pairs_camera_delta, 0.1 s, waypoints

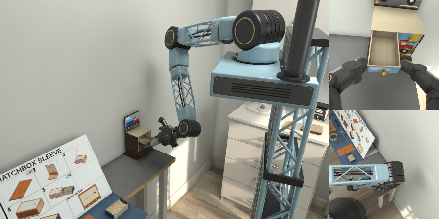R -64 168 1464, -65 28 70, 60 -36 71, 50, tips 0 -38 176, 30 100 174, 0 36 178, -30 107 171. Camera 1653, 1 -92 -40

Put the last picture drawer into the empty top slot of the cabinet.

position x=-15 y=-6 z=+11 rotation rx=-0.3 ry=-0.8 rz=-0.3 grip=-15 thumb thumb_x=+0 thumb_y=+4 thumb_z=-1 index index_x=+0 index_y=+1 index_z=-1 middle middle_x=+0 middle_y=-7 middle_z=-2 ring ring_x=+0 ring_y=+5 ring_z=-4
